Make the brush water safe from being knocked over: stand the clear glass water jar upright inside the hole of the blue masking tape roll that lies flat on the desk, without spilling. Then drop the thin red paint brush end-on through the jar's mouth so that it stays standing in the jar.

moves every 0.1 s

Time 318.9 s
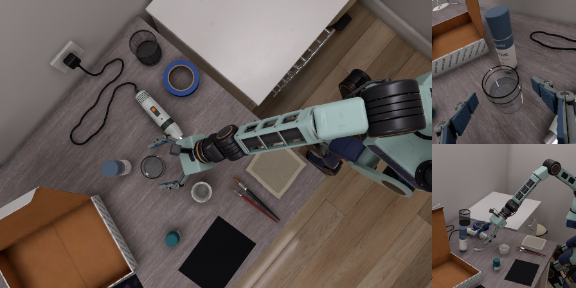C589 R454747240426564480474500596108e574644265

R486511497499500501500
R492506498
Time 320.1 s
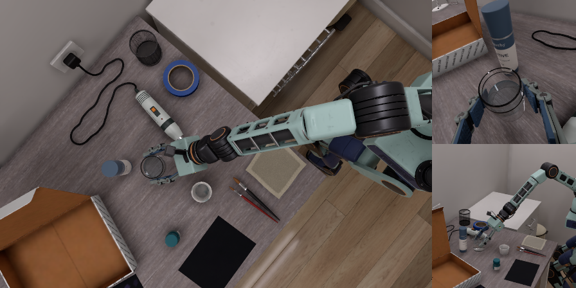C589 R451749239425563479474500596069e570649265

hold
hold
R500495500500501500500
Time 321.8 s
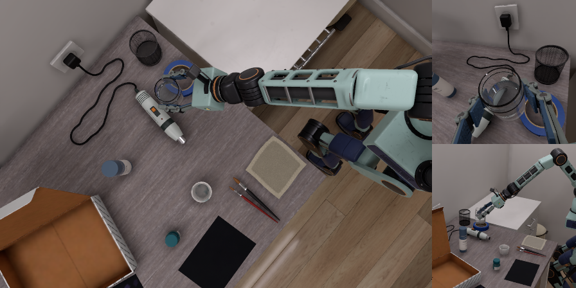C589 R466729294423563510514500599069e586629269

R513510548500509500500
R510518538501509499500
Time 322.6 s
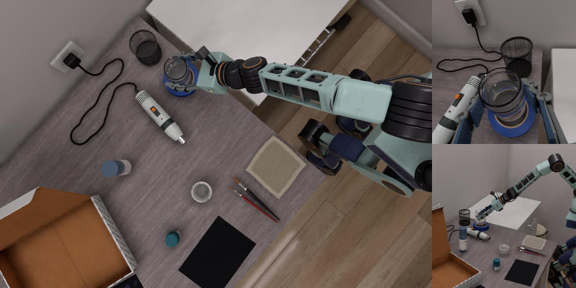C589 R470739309426564521527500596069e580636263

hold
hold
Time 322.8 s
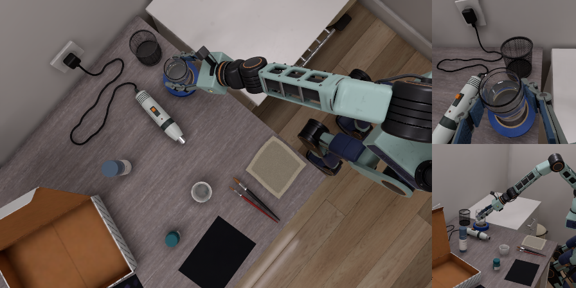C589 R470739309426564521527500596069e580636263

R502502500
R503505499
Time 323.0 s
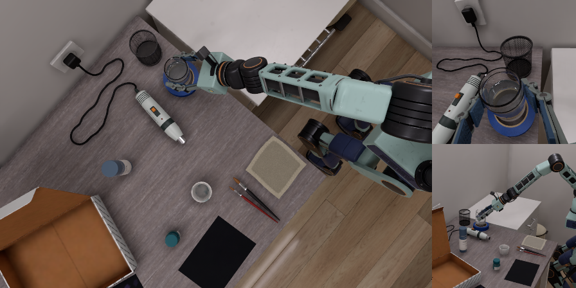C589 R470740309426564521527500596069e580636263

R503510499e494509487
R502513500
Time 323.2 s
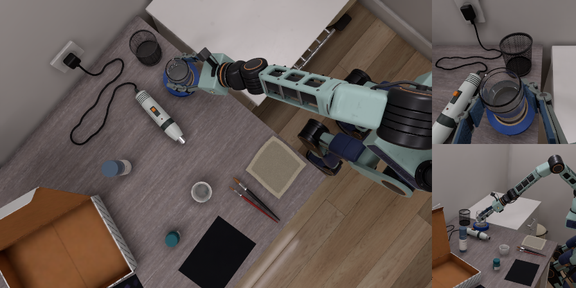C589 R471743308426564521527500596069e579638261

R502516500
R501515501
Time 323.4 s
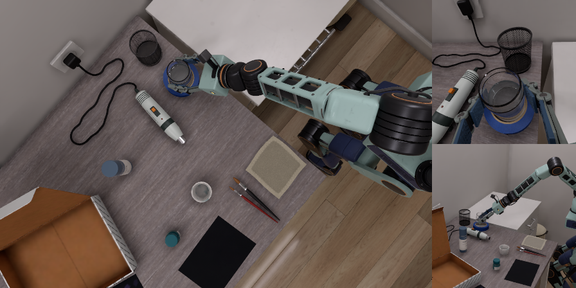C589 R471746308426564521527500596069e577641259

R501511499
R501507499
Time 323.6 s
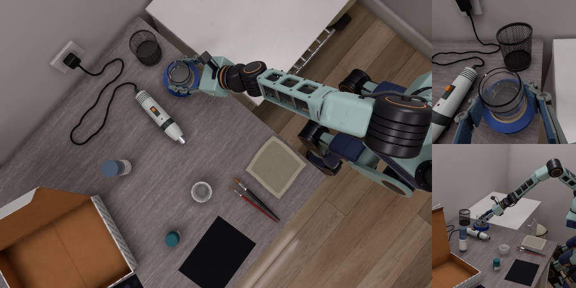C589 R471749308426564521527500596069e575643258

R500503500
hold
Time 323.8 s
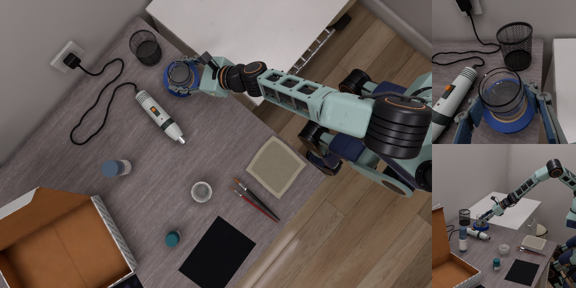C589 R471749308425563521527500596069e575643257

hold
R500500500
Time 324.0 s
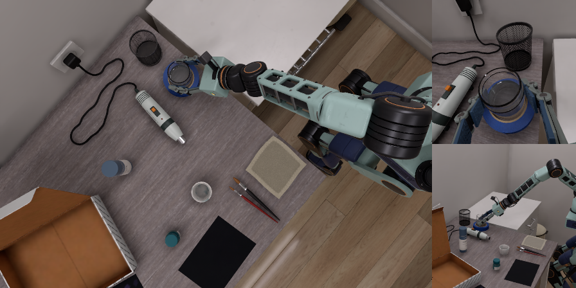C589 R471749308425563521527500596069e575643257

hold
hold
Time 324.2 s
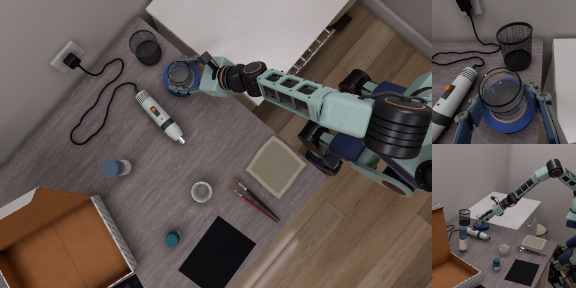C589 R471749308426563521527500596069e575643257

hold
hold
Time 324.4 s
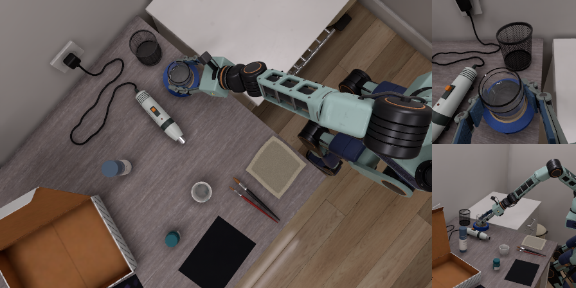C589 R471749308426563521527500596069e575643257

hold
hold
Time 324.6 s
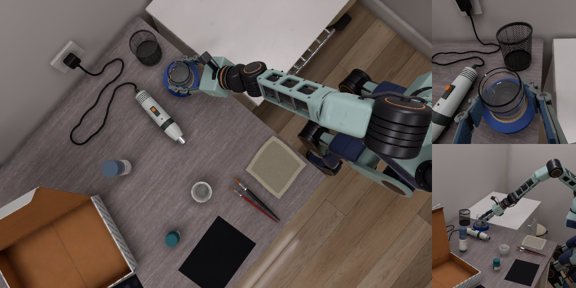C589 R471749308426563521527500596069e575643257

hold
R500500500500500500530
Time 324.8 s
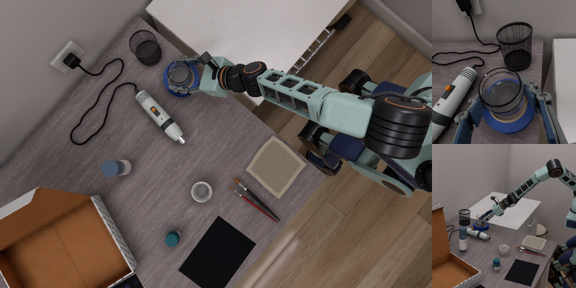C589 R471749308425563521527500596069e575643257

hold
hold
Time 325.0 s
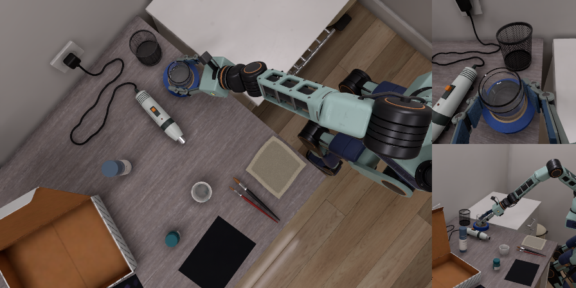C589 R471749308425563521527500596081e575643257

hold
hold
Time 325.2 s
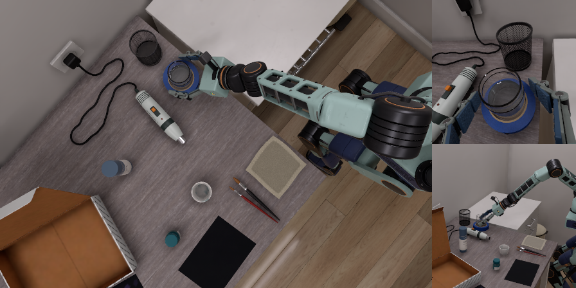C589 R471749308425563521527500596099e575643257

hold
R501499500
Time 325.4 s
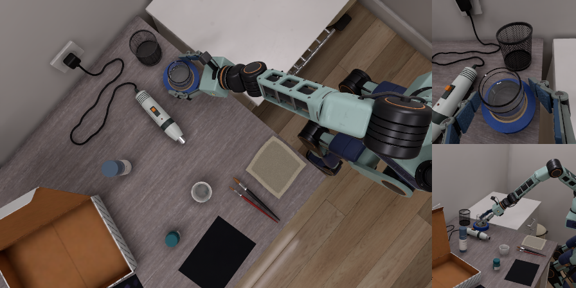C589 R471749308426563521527500596100e575643257

R505496499500501499500
R512492497500502499500e509492488
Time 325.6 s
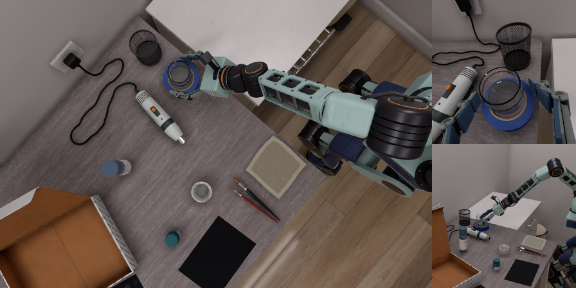C589 R473747308426564521528500596100e576642257

R522483493500503499500e517486478
R529476486500504499495e526479472
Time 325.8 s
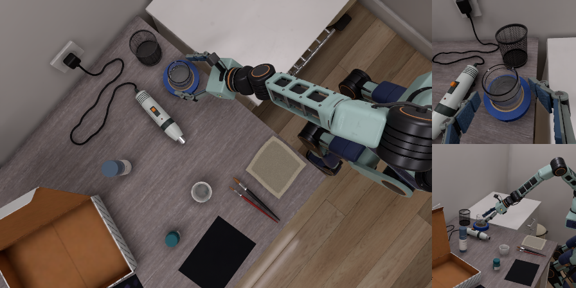C589 R476745307427564523529500596100e579640253

R534476476500506499500e533480463
R533484465500506498488e535489454
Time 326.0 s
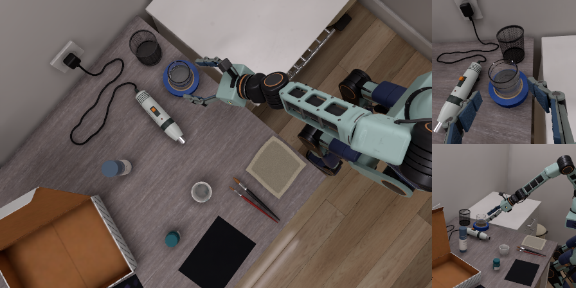C589 R486738300429565526534500594093e586635245

R528493455500505499500e533499448
R523499451500505499491e531507449
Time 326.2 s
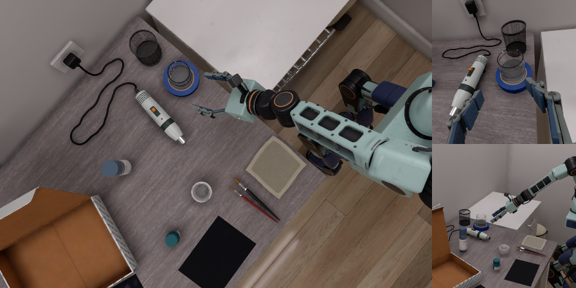C589 R491737290430565528538500593085e594634234

R521503448500505499500e533510452
R521503448500505499492e534508460
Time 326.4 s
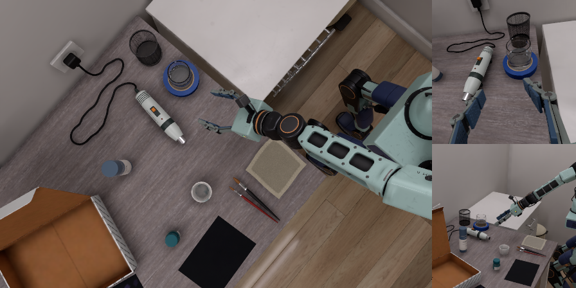C589 R496738279431566531541500591078e601636224

R521503450500505499500e533503470
R519503453500504499500
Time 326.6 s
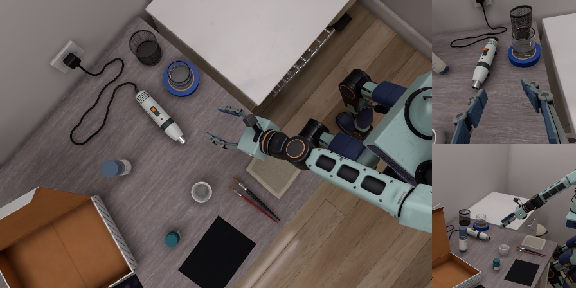C589 R500738267433566533544500590073e608637217

R511502472
hold
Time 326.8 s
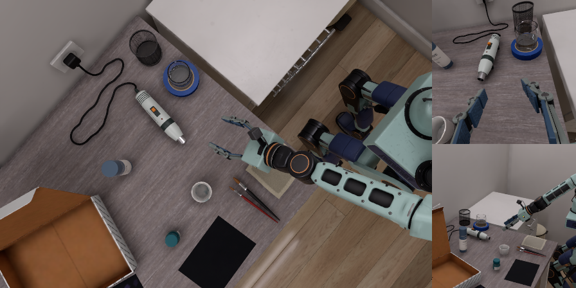C589 R502738263433566534545500589073e613637214

hold
R500500499500500500493
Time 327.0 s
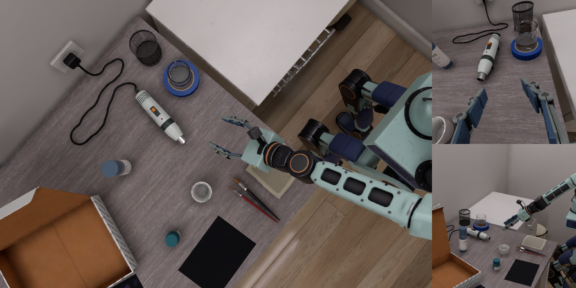C589 R502738263433566534545500589073e613637214

R507501482500501499500e506492504
R516502462499503499485e513485508
